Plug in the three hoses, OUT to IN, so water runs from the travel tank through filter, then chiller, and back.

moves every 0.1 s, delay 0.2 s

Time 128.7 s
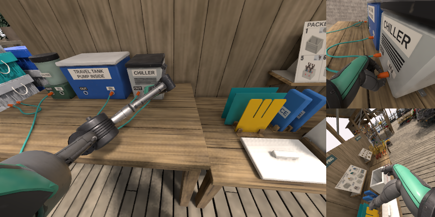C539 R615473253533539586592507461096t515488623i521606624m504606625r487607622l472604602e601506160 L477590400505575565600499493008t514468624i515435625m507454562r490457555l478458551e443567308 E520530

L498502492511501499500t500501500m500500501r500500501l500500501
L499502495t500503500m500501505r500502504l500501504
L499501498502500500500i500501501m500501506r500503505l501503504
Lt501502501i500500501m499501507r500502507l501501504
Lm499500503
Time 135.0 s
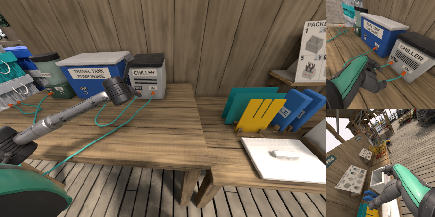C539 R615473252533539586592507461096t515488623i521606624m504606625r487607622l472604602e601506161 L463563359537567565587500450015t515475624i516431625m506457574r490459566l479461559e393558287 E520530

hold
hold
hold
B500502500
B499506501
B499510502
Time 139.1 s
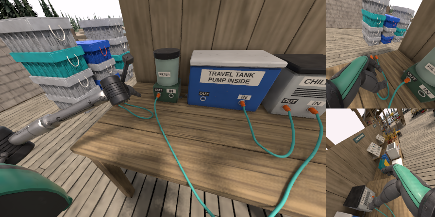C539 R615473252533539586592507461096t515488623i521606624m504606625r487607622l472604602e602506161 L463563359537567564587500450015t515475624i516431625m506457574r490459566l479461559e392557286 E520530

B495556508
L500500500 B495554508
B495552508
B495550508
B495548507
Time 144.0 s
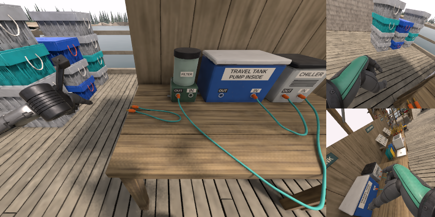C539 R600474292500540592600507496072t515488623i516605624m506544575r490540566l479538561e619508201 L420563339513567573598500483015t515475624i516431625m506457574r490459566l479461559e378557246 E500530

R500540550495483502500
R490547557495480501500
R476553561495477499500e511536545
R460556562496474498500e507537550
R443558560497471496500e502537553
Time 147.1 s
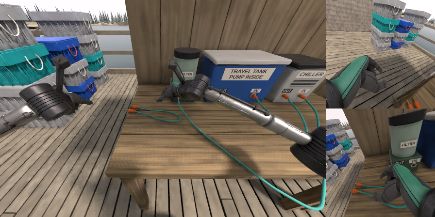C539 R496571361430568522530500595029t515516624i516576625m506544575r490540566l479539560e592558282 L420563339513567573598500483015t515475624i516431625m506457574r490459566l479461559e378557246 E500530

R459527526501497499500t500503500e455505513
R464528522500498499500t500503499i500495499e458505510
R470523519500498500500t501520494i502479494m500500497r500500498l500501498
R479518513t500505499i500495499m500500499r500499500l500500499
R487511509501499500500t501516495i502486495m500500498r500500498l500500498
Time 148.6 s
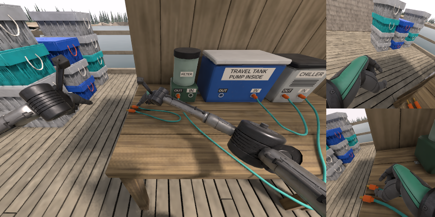C539 R466593379430570516523500597015t515526624i515567625m506544575r490540566l479539559e559562291 L420563339513567573598500483015t515475624i516431625m506457574r490459566l479461559e378557246 E500530

R491517503
R496512501
R498507500
R499504500
hold
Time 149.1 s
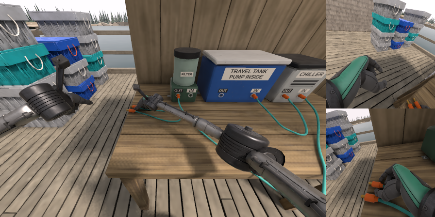C539 R461601381430570516523500597015t515526624i515567625m506544575r490540566l479539559e551565290 L420563339513567573598500483015t515475624i516431625m506457574r490459566l479461559e378557246 E500530

hold
Rt500503500i500499500
Rt499505500i500496500
hold
Rt499505500i500496500
Rt499504500i500496500
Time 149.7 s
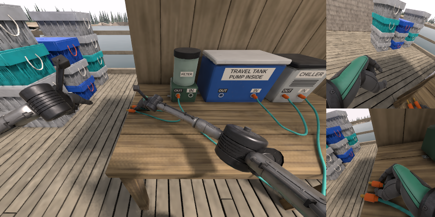C539 R461602381430569516523500597012t516529624i515566625m506544575r490540566l479539559e550565290 L420563339513567573598500483015t515475624i516431625m506457574r490459566l479461559e378557246 E500530

Rt499505500i500496500
Rt499505500i500495500
Rt500514496i502487496m500500498r500500499l500500499
Rt502527488i505474488m500500497r500500497l500500497
Rt504538480i507465480m500500497
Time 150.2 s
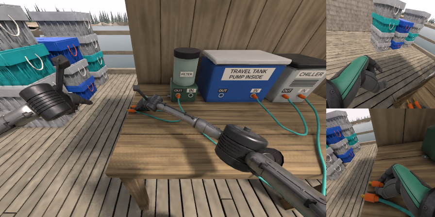C539 R461602381430569516523500597006t516532625i515562626m506544575r490540566l479539559e550565290 L420563339513567573598500483015t515475624i516431625m506457574r490459566l479461559e378557246 E500530

Ri507466481m500500497r500500497
Rt503535483i506468484m500500497r500500497l501501498
Rt502527489i505474489m500500497l501501498
Rt501519493i503482493m500500497r500500497l501501498
Rt501520493i503481493m500500497l500500498
Rt501524491i504477491m500500497r500501497l500500498
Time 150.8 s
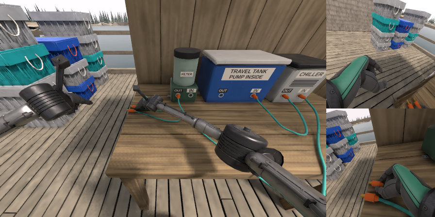C539 R461602381430569516523500597004t516534624i515561625m506544569r490540561l479540555e550565290 L420563339513567573598500483015t515475624i516431625m506457574r490459566l479461559e378557246 E500530

R500498500t501520493i503481493m500500497l500500498
R500494500t501524491i504477491m500500497r500501498l500501498
R501488500500501500500t502523491i504479491m500500497r500501498e504494503
R503482499500503500500t501519494i503483494m500501498l500501499e507492503
R507477497500506500500r499501499l500501499
R512474495500510500500r499501499
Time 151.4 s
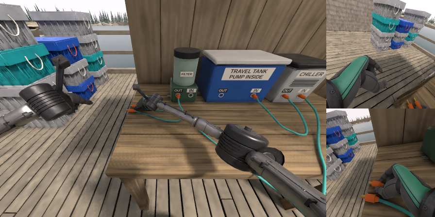C539 R461600381430570517523500597005t516533624i515561625m507544564r490541557l479541552e551564290 L420563339513567573598500483015t515475624i516431625m506457574r490459566l479461559e378557246 E500530

R516474493500514500500
R519475492500517500500t502520492i503481492
R520476491500519500500t503524490i504477490r500501500
R521476491499520500500t503528488i505473488e506495502
R522477491499520500500t504531486i506470486e504493502
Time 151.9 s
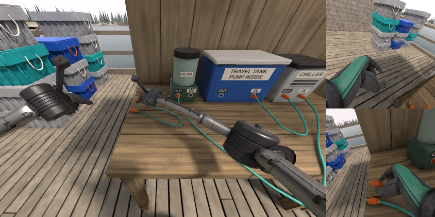C539 R467588379435569530541500591005t515533625i515561625m507545563r490542556l478542551e557563291 L420563339513567573598500482015t515475624i516431625m506457574r490459566l479461559e378557246 E500530

R524479492500520500500t505534483i507467483e503494502
R529482492500520499500t505537481i507464481e505496501
R534486492499520499500e507498501
R540489493499520499500e511499500
R544492494499520500500i507464480e514500498
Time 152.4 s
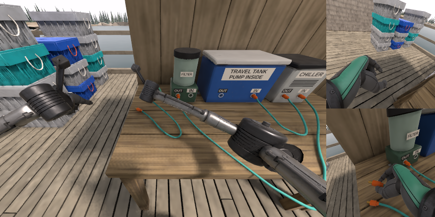C539 R480577375448569551570500571004t516534624i515561625m507545563r490543556l478542551e560561291 L420563339513567573598500483015t515475624i516431625m506457574r490459566l479461559e378557246 E500530

R547494494500520500500e515500497
R547495494500520499500e515500497
R548496494499520499500e515501497
R548496495499519500500e515501497
R549498496499517500500e518500496
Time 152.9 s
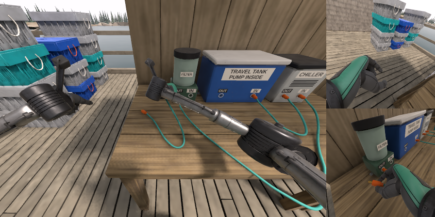C539 R503573372469569565590500543004t516535624i516561625m507545563r490543556l478542551e567561291 L420563339513567573598500482015t515475624i516431625m506457574r490459566l479461559e378557246 E500530

R550500497499514499500e522501494
R552502498499511499500t505533484i507466483e526502491
R553504500500508500500t504526489i505473488m500500499r500501499e531503488
R554507500500506500500t502518494i503481493l500500499e533502485
R554508501499505500500t501517494i503482494e533502484
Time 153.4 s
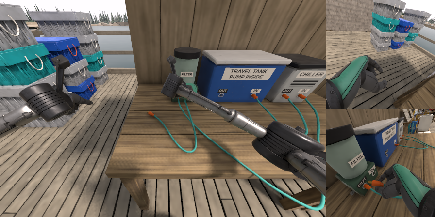C539 R528572370487570571598500517004t516535624i516561625m507545563r490543556l478542551e577562288 L420563339513567573598500482015t515475624i516431625m506457574r490459566l479461559e378557246 E500530

R553507501499505500500e532500482
R554507501500505500500l500500501e531500481
R554507501500505500500e530498480
R554508500500504500500e528498479
R553509502499504500500e525497480
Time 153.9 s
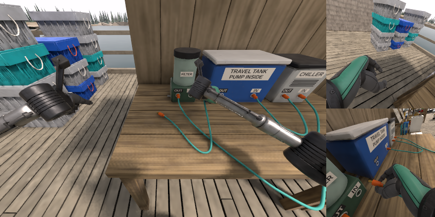C539 R553575371493570571600501509005t517534624i515562625m507545562r490544555l478542550e594562279 L420563339513567573598500482015t515475624i516431625m506457574r490459566l479461559e378557246 E500530

R551511504499504499500e521497482
R547515507498504499500e515498486
R540518510
R531518513498502500500
R521516514498501500500t501521492i504478491m500500501r500499501
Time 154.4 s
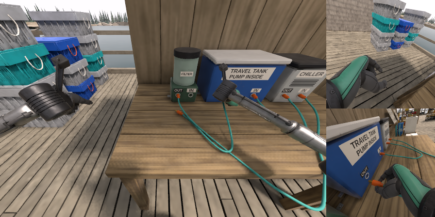C539 R582581372499571571600500501005t517534624i515562626m507545562r490544555l477542551e605561270 L420563338513567573598500482015t515475624i516431625m506457574r490459566l479461559e378557246 E500530

R511511513t501525490i505474489
R504506510t501529488i505471487
R501502507t500522492i504478491r500500499l501500499
R500500504t499517494i503482493
Rl501500500
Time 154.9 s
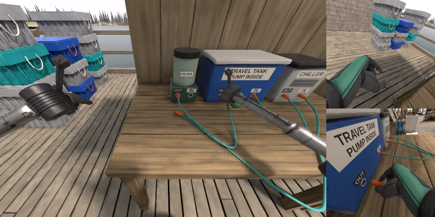C539 R592588378500572569600500499005t517534624i515561625m507545562r490543556l477542551e604562270 L420563338513567573598500483015t515475624i516431625m506457574r490459566l479461559e378557246 E500530

hold
hold
hold
R499500502497498500500
R497500504495497500500
R496500505494496500500
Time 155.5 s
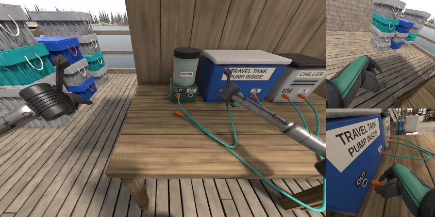C539 R592588380501572569600500499005t517533624i515561625m507545563r490543555l478542551e604562271 L420563339513567573598500483015t515475624i516431625m506457574r490459566l479461559e378557246 E500530

R497500505495497500500
R499500503496498500500
hold
hold
R500499501500499500500
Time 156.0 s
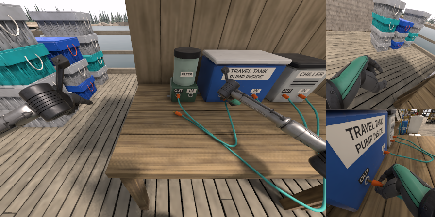C539 R591589382497578563600500504005t517533624i515561625m507545563r490543555l478542551e602561273 L420563339513567573598500483015t515475624i516431625m506457574r490459566l479461559e378557246 E500530

R501499503499499500500
R501499504
R501500505
R500500506
R500500506
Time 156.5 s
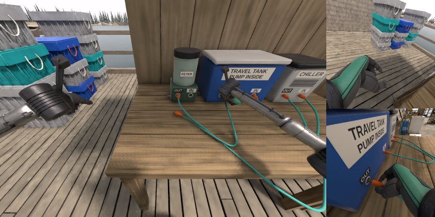C539 R591589382497579562600500505005t517533624i515561625m507545563r490543555l478542551e601561274 L420563339513567573598500483015t515475624i516431625m506457574r490459566l479461559e378557246 E500530

hold
Rt499520493i504480492
Rt499524491i504476490
Rt500527489i505473488
Rt501531486i501470485
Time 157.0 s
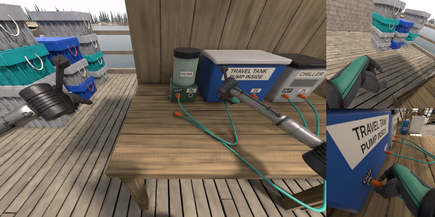C539 R591589385497579562600500505005t517533624i515561625m507545563r490543555l478542551e600561275 L420563339513567573598500483015t515475624i516431625m506457574r490459566l479461559e378557246 E500530

R497499502t503536483i498466481
R499499504t507537481i504464479
R499500506t508537481i506464480
R498501508
R497500508
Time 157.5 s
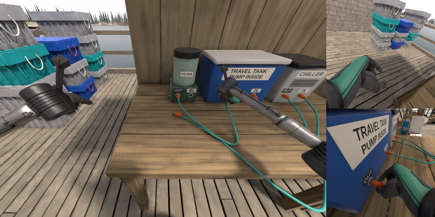C539 R591589385497579562600500505004t513534624i516561625m507545563r490543555l478542551e599560276 L420563339513567573598500483015t515475624i516431625m506457574r490459566l479461559e378557246 E500530

R497500506500499500500
hold
hold
R499500500t507532485i506469485
R500499498501500500500t503514495i502486495
